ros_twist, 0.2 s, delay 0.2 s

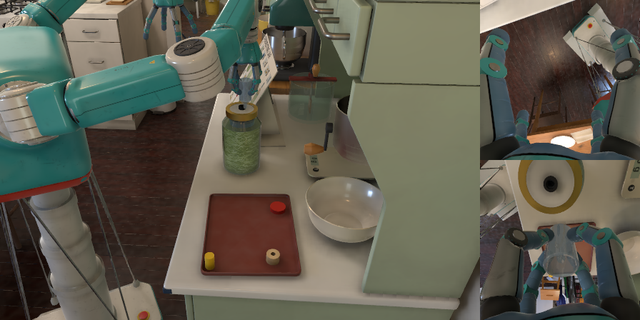R 535 -167 1136, 0 -1 -100, 25 -97 1, 26, tips 0 -18 122, 20 0 122, 0 21 123, -20 0 122. L 420 91 1231, 0 0 -100, 0 -100 0, 126, tips 0 73 123, 73 0 123, 0 -73 123, -73 0 123. Base. Camera 116 -1025 1530, 36 76 -54, 91 -43 0

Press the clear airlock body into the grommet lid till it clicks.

right_twist: {linear: {x: 0.020, y: 0.071, z: -0.002}, angular: {x: 0.00, y: -0.01, z: 0.05}}
right_gripper: {position: 0.012}
right_thumb: {thumb_x: 0.000, thumb_y: 0.000, thumb_z: 0.000}
right_index: {index_x: 0.000, index_y: 0.000, index_z: 0.000}
right_middle: {middle_x: 0.000, middle_y: 0.000, middle_z: 0.000}
right_ring: {ring_x: 0.000, ring_y: 0.000, ring_z: 0.000}
left_twist: {linear: {x: 0.000, y: 0.000, z: 0.000}, angular: {x: 0.00, y: 0.00, z: 0.00}}
left_gripper: {position: 0.126}
left_thumb: {thumb_x: 0.000, thumb_y: 0.000, thumb_z: 0.000}
left_index: {index_x: 0.000, index_y: 0.000, index_z: 0.000}
left_middle: {middle_x: 0.000, middle_y: 0.000, middle_z: 0.000}
left_ring: {ring_x: 0.000, ring_y: 0.000, ring_z: 0.000}
cmd_vel: {linear: {x: 0.000, y: 0.000}, angular: {z: 0.00}}
